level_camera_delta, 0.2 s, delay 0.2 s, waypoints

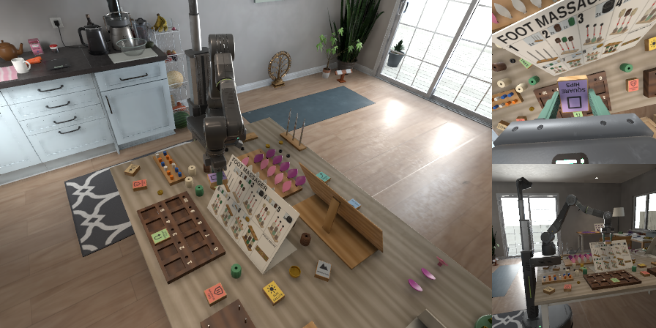R -90 745 791, 0 100 1, 37 0 -93, 53. Base. Camera 1042, 2 65 76, 100 -3 0

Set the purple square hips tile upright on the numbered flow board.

R443596447499485500489 B500500500
